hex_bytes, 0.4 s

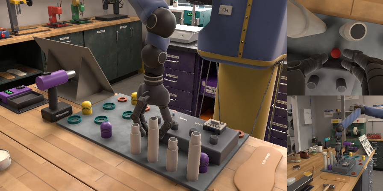R 31 482 819, 0 100 1, -85 -1 53, 34, tips 0 -29 176, 15 28 178, -15 28 178. Base. Camera 1428, 0 39 92, 100 0 0

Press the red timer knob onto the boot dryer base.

7FD7F89137FC8227FFC5F800800800800800800800800800800800800
